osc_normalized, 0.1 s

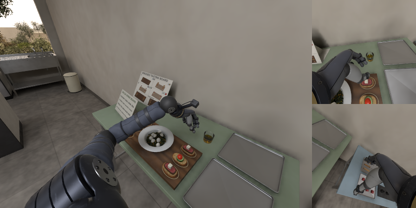R 501 -260 313, 0 0 -100, 100 0 0, 96, tips 15 -12 123, 21 106 124, 4 106 125, -13 107 122, -28 104 102. L 560 316 198, 18 -44 -88, -94 -35 -2, 26, tips 15 -26 124, 24 -67 125, 6 -68 125, -10 -40 66, -22 -39 60. Base. Camera 107 70 620, 54 67 -51, 78 -63 0

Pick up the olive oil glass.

[0.000, 0.000, 0.000, 0.000, 0.000, 0.000, -1.00, 0.000, 0.000, 0.000, 0.000, 0.000, 0.000, 0.000, 0.000, 0.000, 0.000, 0.000, 0.000, 0.000, 0.000, 0.000, -0.002, -0.007, 0.005, -0.012, 0.002, 0.000, 0.45, 0.000, 0.000, 0.000, 0.000, 0.000, 0.000, 0.000, 0.000, 0.000, 0.000, 0.000, 0.000, 0.000, 0.000, 0.000, 0.000, 0.000, 0.000]
